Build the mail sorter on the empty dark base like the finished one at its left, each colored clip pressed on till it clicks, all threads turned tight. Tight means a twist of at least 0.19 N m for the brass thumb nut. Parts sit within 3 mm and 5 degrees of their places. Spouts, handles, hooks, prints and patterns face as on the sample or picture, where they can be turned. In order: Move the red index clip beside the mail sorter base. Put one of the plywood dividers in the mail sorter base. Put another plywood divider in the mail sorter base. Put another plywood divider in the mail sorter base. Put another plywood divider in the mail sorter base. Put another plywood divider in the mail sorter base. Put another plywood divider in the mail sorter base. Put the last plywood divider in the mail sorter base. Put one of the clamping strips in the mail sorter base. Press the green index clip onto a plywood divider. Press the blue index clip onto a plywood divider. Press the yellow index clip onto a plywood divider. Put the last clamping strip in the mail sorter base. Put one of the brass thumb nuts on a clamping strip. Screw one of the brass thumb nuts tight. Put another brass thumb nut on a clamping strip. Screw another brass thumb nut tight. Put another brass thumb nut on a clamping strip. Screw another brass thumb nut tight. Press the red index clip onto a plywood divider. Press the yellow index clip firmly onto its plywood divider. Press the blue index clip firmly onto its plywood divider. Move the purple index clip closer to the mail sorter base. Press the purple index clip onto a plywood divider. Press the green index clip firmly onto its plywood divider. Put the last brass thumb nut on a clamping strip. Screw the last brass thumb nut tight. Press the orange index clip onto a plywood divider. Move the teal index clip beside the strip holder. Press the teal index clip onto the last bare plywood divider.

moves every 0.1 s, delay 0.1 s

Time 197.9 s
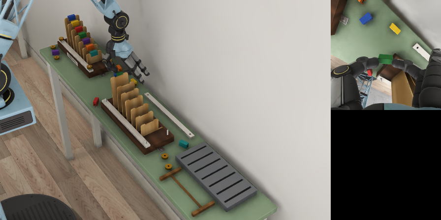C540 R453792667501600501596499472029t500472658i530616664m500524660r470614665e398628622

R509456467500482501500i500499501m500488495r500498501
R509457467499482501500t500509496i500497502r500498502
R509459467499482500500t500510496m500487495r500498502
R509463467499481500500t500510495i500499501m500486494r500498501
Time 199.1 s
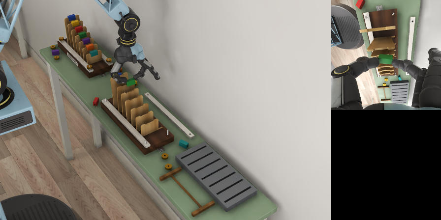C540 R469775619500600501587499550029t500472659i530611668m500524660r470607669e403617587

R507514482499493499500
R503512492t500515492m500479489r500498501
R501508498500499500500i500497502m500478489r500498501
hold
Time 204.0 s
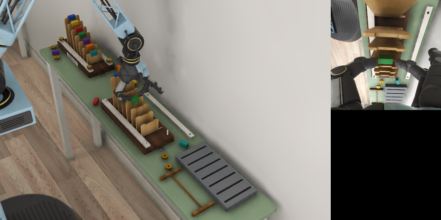C540 R471787613501600500582499558041t500467657i530613666m500532661r470614665e411622588

Rt500500501i500505495r500506494
Ri500503497r500504496
hold
hold
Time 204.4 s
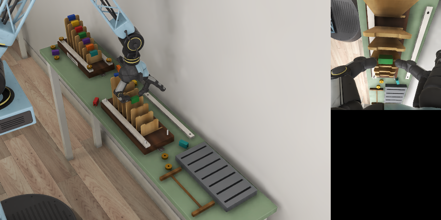C540 R471787613501600500582499558042t500467658i530624657m500532661r470624657e411622588

R500493500t500504500i500501499m500496500
R499485501t500506500m500494500
R497480508500503500500
R494480518500507501500t500504500m500495500
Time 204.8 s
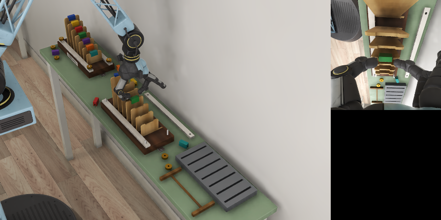C540 R471782614501600500582499557033t500471658i530625657m500527661r470624657e408620588

R491481532500512501500t500499500m500499500
R487482541500516501500t500502498i500497503m500492496r500498502
R485483547501518502500t500499500i500500501m500499500r500501500
R486485547501518502500m500498500
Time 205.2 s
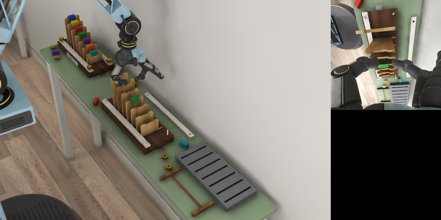C540 R466775629499600501592500538026t500472657i530624658m500522659r470624657e400618594

R488493541501519501500t500505498i500496503m500492497r500496503
R489502535501519501500t500502500i500500499m500501500r500499500
R490510529502520501500i500503497m500503501
R493514524502520500500i500505496r500503498
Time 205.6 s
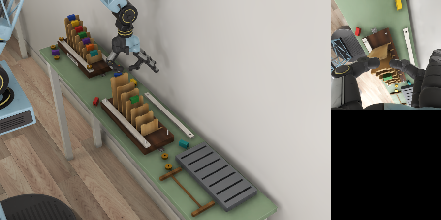C540 R462774643498600502599501515022t500474657i530619662m500519658r470622659e398618600

R493515522502519500500
R492515522502519500500i500505496
R493516523502519500500
R493516523502519500500
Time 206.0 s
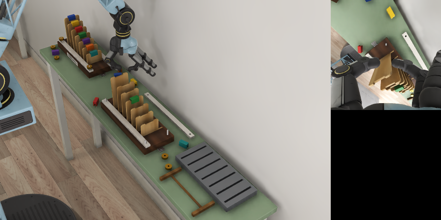C540 R459781654499600505599502484026t500474658i530624658m500524660r470625657e399622610

R493515523502519500500
R493515523502519500500
R492515523502519500500
R492515523502519500500
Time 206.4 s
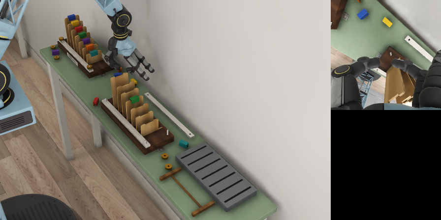C540 R456787662500600508592503461026t500474658i530623658m500524660r470625657e398625616

R492515522502519500500
R492515522502519500500
R493516523501519500500
R493516524501519500500
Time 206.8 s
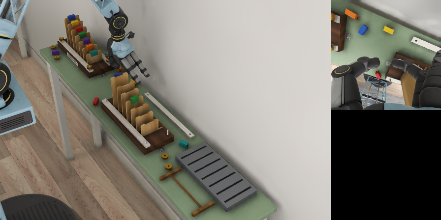C540 R453793671502600510578505437027t500474658i530623658m500524660r470625657e397629625

R493515524502519500500
R492515523502519500500
R492515522502519500500
R492516523502519500500
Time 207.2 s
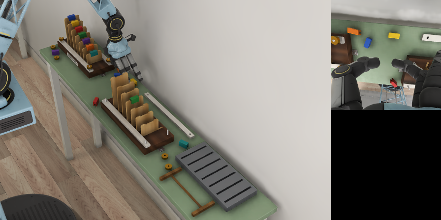C540 R449800682504599511555507417027t500474658i530623658m500524660r470625657e393636638

R492516525502519500500
R492516527501518499500
R490516529501515499500
R491516528501512499500
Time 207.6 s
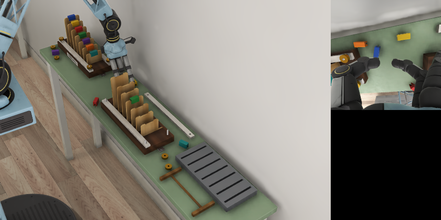C540 R447806692507599511534508406027t500474658i530623658m500524660r470625657e389641646

R494515518501508499500
R497513509
R499507502
hold
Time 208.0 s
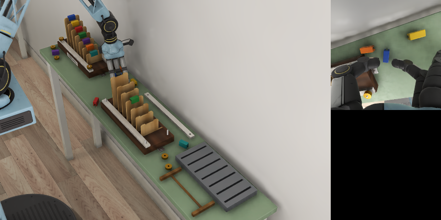C540 R444812699509599511525508404027t500474658i530623658m500524660r470625657e385647654

hold
R500500500
hold
R500502500497500499500
R500504500495500498500
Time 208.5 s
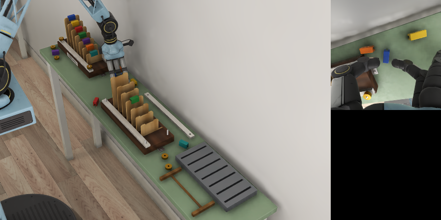C540 R444812699509599511525508404027t500474658i530623658m500524660r470625657e384648655

R499509502495500498500
R500512501495500498500t500502500m500498500
R501513499t500505500m500495500
R500511501
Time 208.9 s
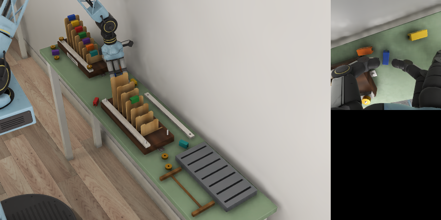C540 R444816699511599504526501403025t500475658i530623658m500523660r470625657e379654661

R500507499t500504500m500495500
Rt500503500m500495500
Rt500503500m500495500
Rt500503500m500495500
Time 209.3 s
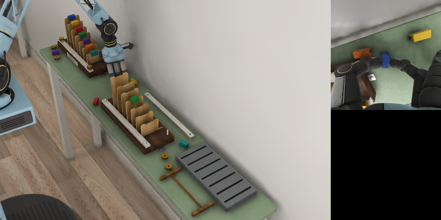C540 R444818699512599503526500403016t500479658i530623658m500518660r470625657e380655662

Rt500504500m500495500
Rt500502498i500501499m500494497
R500500500t500509494i500498502m500484490r500496503
Rt500514490i500494505m500476483r500493506
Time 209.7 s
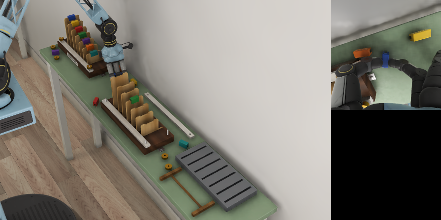C540 R444818699512599504526500403010t500481658i530622659m500514660r470624658e380655662

R500499500t500512493i500493506m500481488r500492507
R500495500t500513493i500493505m500479487r500492506
R500490499i500496503m500478487r500492506
R501483497t500514492m500477486r500495504
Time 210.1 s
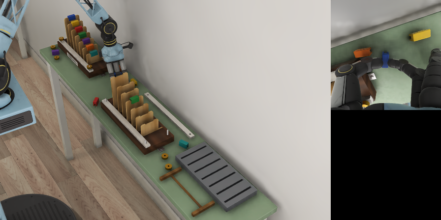C540 R444817699512599504526500403009t500481657i530614666m500514660r470614666e379654661

R501478493500499500500t500515492i500495503m500476485r500494504
R501472487500498500500
R501468481500497500500m500475483r500498501
R501463476500496500500t500516491i500495503m500474483r500497501
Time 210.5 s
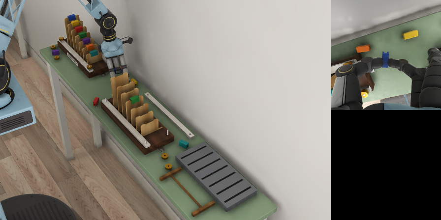C540 R445806694512599504528501404009t500482658i530609669m500514660r470608670e377645655

R501461474499496500500i500494504m500474482r500496502
R502459474499495501500t500516490i500494504m500473481r500495503
R502460474500495501500t500517490i500495502m500472481r500493503
R502460473500496500500
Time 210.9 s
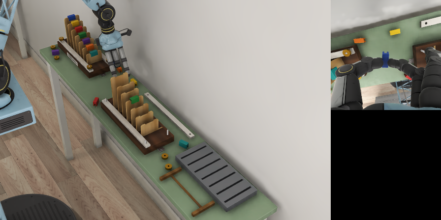C540 R445790683511599505534501406009t500482658i530602673m500514660r470603672e374632642

R502460472499496500500t500518489i500498501m500471479r500495502
R502460471499495500500i500496502r500497502
R504463465499494500500i500495502m500470478r500497502
R507469458500493500500
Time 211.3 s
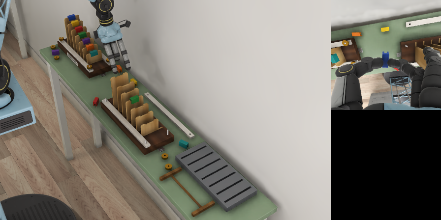C540 R446774671512599506541500409009t500482658i530598675m500514661r470598675e370621627

R510476453499493501500
R512487451499493501500
R513495451499493500500t500519488i500499501r500498501
R512499453500493500500
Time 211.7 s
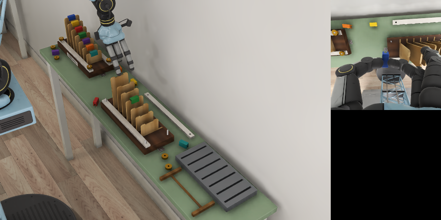C540 R451767651511599507550500414009t500482658i530596675m500514661r470596676e372614612

R512499456500493500500
R510501464499495500500
R507502475499496500500
R503506487
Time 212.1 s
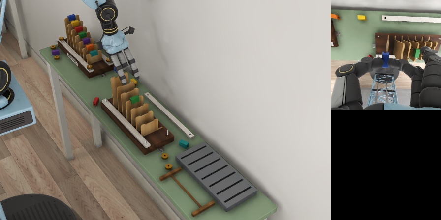C540 R455767636510599507557500418009t500482658i530595676m500514661r470595676e376612605

R502508494
R501506498
hold
hold
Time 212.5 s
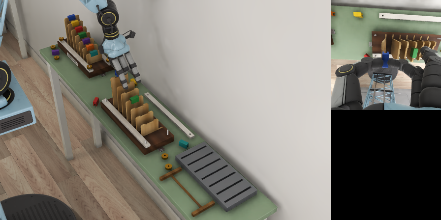C540 R455769635510599507558500418009t500482658i530595676m500514661r470595676e378613605

hold
R497500499
R495501497
hold
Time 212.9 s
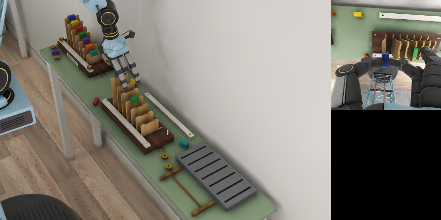C540 R454770634510599507557500418009t500482658i530595676m500514661r470595676e377612605

R498500498
hold
hold
R498501498
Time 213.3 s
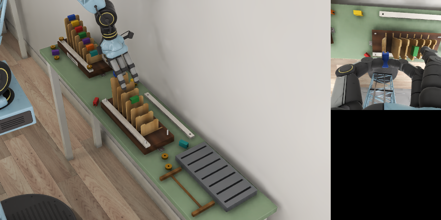C540 R453769634510599507557500418009t500482658i530595676m500514661r470595676e377612604

R496501497
R496501497
hold
R500500500m500469477
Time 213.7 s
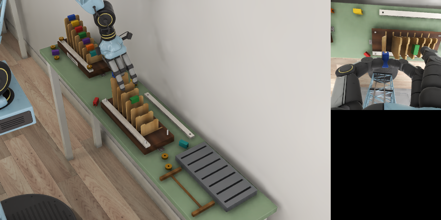C540 R452770633510599507557500418009t500482658i530595676m500514661r470595676e377612604

hold
hold
R502501503
R504502507
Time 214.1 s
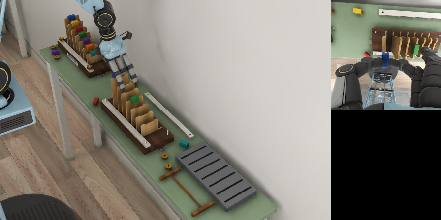C540 R452770633510599507557500418009t500482658i530595676m500514661r470595676e376612604

R505503509
R504502509500499500500
R502502506
R501502502
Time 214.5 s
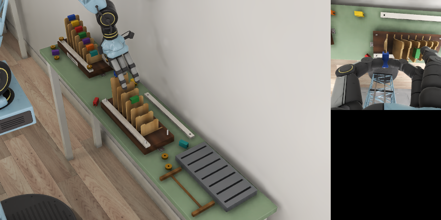C540 R454771637510599507558500419009t500482658i530595676m500514661r470595676e378613607

R500504500
R500506500
R500507500
R500507500
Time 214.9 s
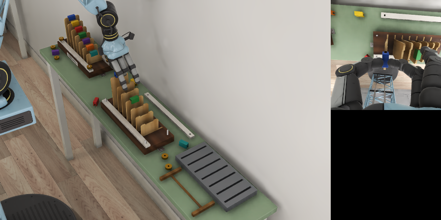C540 R454773637510599507558500419009t500482658i530595676m500514661r470595676e379614607

R500504499
hold
R500500500
hold
hold
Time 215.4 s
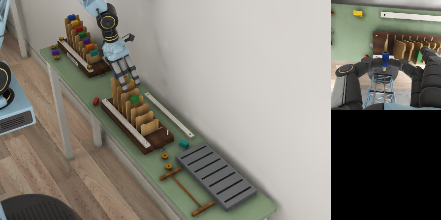C540 R454774637510599507558500419009t500482658i530595676m500514661r470595676e380614608

R502501497
R503503495
R503506495
R502509497
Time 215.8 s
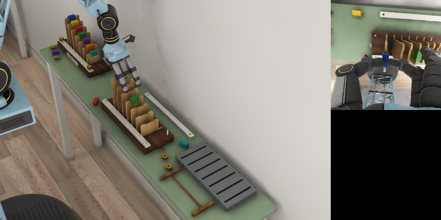C540 R455775635510599507558500419009t500482658i530595676m500514660r470595676e382615608

R501511499t500518489m500469477
R500514500t500519488m500470478
R500514500
hold
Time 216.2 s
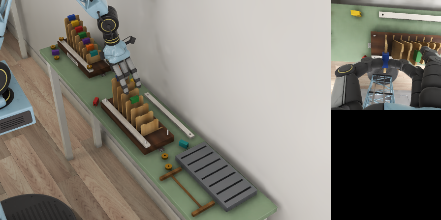C540 R455776635511599508558500419010t500482656i530595676m500515659r470595676e383615609

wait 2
R499508500t500518490m500469481
R499505500
R500501500
R500499499
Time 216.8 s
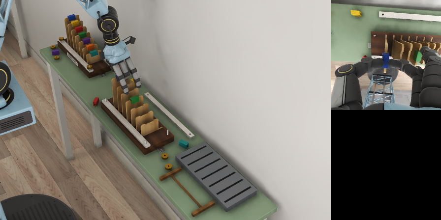C540 R455776635510599507558500419009t500482656i530595676m500515659r470595676e383615608

R500498499
hold
hold
hold
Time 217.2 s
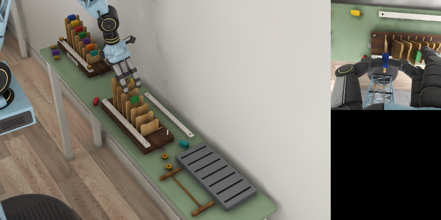C540 R455776635510599507558500419009t500481658i530595676m500514660r470595676e382615608

Rt500510495m500483491
Rt500500499m500499500
Rt500499500m500501500
hold
Rt500499500m500501500
Rt500498500m500501500
Rt500494500i500502499m500505500r500502499
Rt500492500i500515492m500508499r500515492
Rt500495500i500517491m500506499r500517491
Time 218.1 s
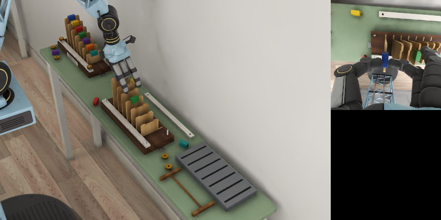C540 R455776635510599507558500419014t500479657i530595676m500516661r470595676e382615608

Rt500499501i500520488m500503500r500516490
Ri500516489r500515489
Ri500512491r500513490
Rt500501500i500508493r500510492
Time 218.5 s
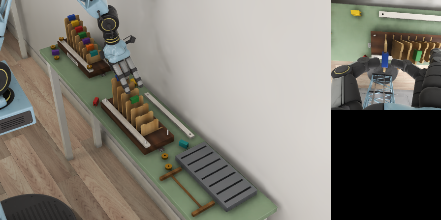C540 R455776635510599507558500419024t500475658i530618662m500522660r470616664e382615608

Rr500506495
Ri500503497
Ri500504496
hold
R500496500t500497500m500504500
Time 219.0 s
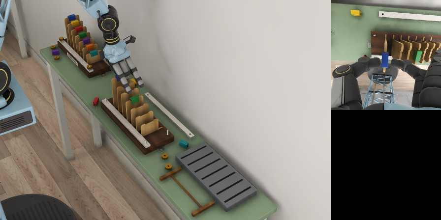C540 R455776635510599507558500419023t500475658i530622660m500522660r470624657e382615608

R500488500t500493500i500503497m500507500
R499483507500498501500t500490501m500510500
R497484518498494502500t500492500
R496489531496489503500
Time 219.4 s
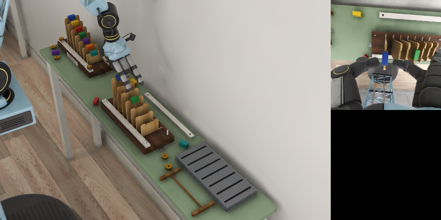C540 R455771637509599507560500420037t500469658i530621660m500529660r470625657e379613607

R494493543495485505500i500503497
R494496544495485506500
R496498535496488505500
R497499521498482502500i500503497
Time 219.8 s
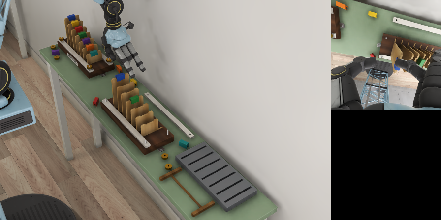C540 R453768653502600501574499433043t500465658i530620661m500532660r470625657e379617616

R499499508500467501500
R499499501501455500500i500503497
R501500499501450500500i500503497
R500500499500450500500i500506494
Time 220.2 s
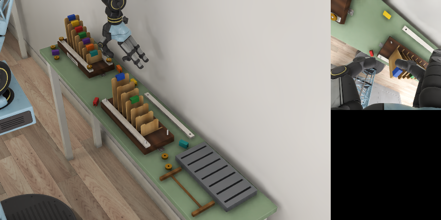C540 R452768656501600501597499475044t500465658i530618663m500532660r470625657e383617612

R500500499500450499500
R500500500500451499500
R500500500500452500500
R500500500500452500500
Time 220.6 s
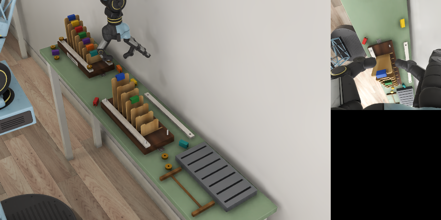C540 R452768656502600501589498545044t500465658i530619662m500532660r470625657e387616607

R500500499501452500500
R500499499501452500500
R500500499500452500500
R500501500500452500500
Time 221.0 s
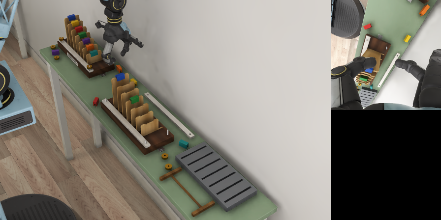C540 R452768656501600502549498587044t500465658i530619662m500532660r470625657e390616602

R501503502500461500500
R503507505500477499500
R505517512500488498500
R508528520501489498500
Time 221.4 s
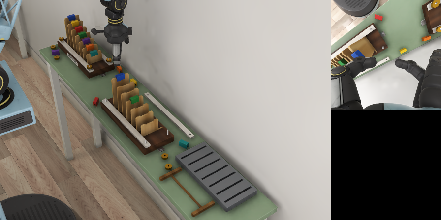C540 R453770657501600501495499600044t500465658i530619662m500532660r470625657e396618601

R511536526501486498500
R512540528501484498500
R512542529501484497500
R512542529501483496500
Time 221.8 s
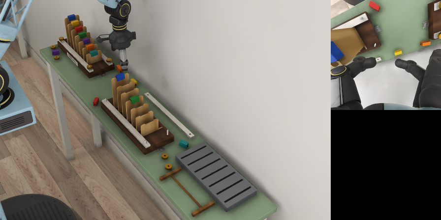C540 R457784668503600503475498597044t500465658i530619662m500532660r470625657e408628612

R512542529502483496500
R512542529502483497500
R511538526502485497500
R510532521501488497500
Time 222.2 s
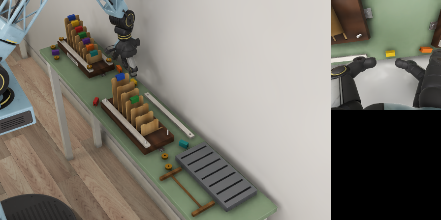C540 R462802680506600505452498588044t500465658i530619662m500532660r470625657e418642622

R506523514501492498500
R504517507501496499500
R501511502501498499500
R500505500
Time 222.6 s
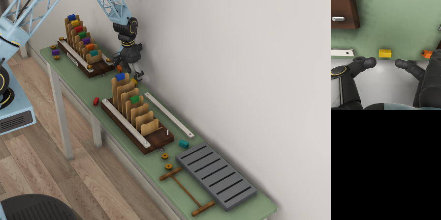C540 R465811685507600506444499583044t500465658i530619662m500532660r470625657e422648626

hold
hold
hold
R501506500499501500500
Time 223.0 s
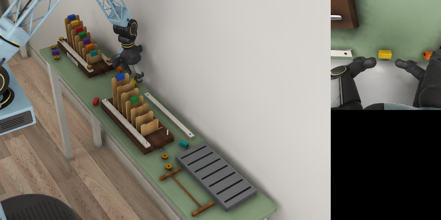C540 R465812685508599507443499582044t500465658i530619662m500532660r470625657e422648626

R501512499498501500500t500503500m500498500
R501516500t500507500m500495500
R501514500m500495500
R500509499m500495500
